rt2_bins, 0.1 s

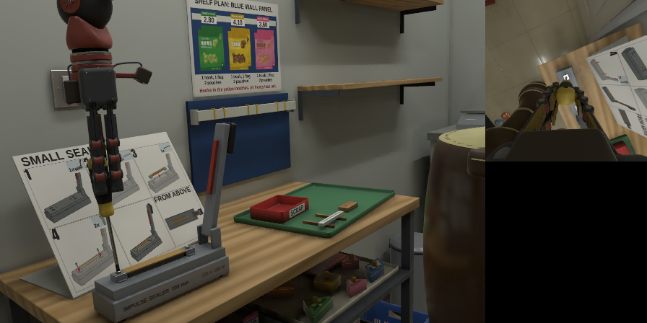R 450 536 238, -1 -1 -100, 100 3 -1, 30. Camera -318 636 380, 90 -41 -17, -42 -90 -5

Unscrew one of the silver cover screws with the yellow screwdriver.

0 128 128 128 128 129 170 213
